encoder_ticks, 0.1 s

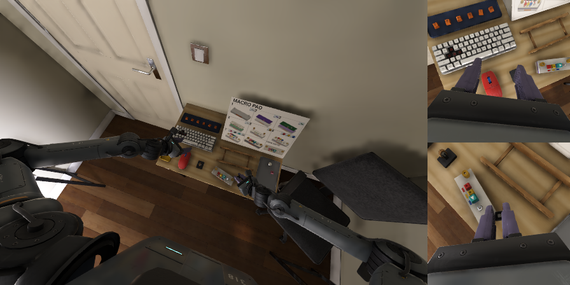R joints 45 46 -104 107 -5 -29 -121, 363 -75 85, 36 49 -79, 81 -59 0, 17. L joints 31 74 -71 125 -21 -32 -104, 405 250 201, 51 -29 -81, -50 -87 0, 60. Torso joints 635. Base. Camera 213 19 903, 34 12 -93, 34 -94 0
2564,2572,862,3269,1993,1715,668,17,2403,2893,1235,3469,1814,1685,869,60,635,0,0,2048

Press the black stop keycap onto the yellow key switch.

2604,2486,857,3215,1895,1786,627,0,2403,2893,1235,3469,1813,1685,869,60,635,0,0,2048
